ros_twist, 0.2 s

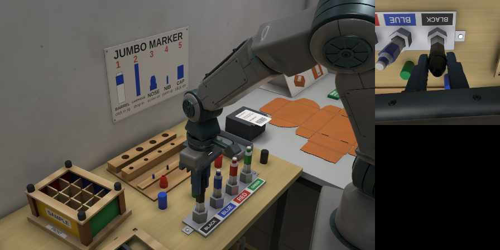R 445 53 108, 0 0 -100, 22 97 0, 24. Camera 204 667 652, 36 -79 -49, -91 -41 0

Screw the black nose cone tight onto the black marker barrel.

twist: {linear: {x: 0.000, y: 0.000, z: 0.000}, angular: {x: 0.00, y: 0.00, z: 0.00}}
gripper: {position: 0.022}
